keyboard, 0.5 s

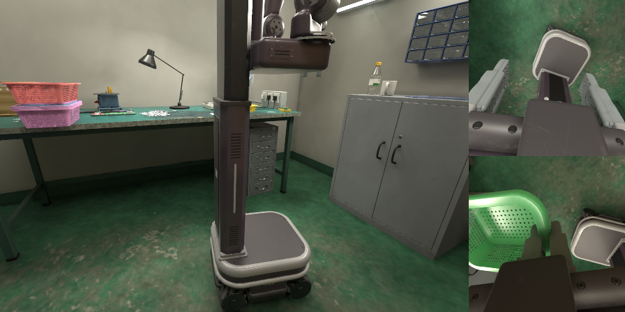R 639 44 467, 17 98 11, -83 20 -53, 13. L 400 -51 1188, -1 100 -1, 39 0 -92, 94. Base. Camera 963, 1 32 95, 100 -2 0

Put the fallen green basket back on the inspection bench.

R> a1 x4 B -65 41 12.7
